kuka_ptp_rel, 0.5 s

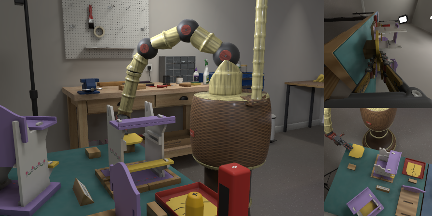R joints 28 57 44 63 67 94 -77, 544 16 52, 9 100 -3, -1 3 100, 8. Torso joints 261. Camera 639 1286 419, -21 -96 -19, -98 22 0

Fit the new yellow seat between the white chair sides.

PTP_REL {A1 -1.41, A2 -6.87, A3 4.15, A4 1.24, A5 1.46, A6 0.17, A7 1.53}
GRIP(0.3)
SET_torso({t1 4.1})
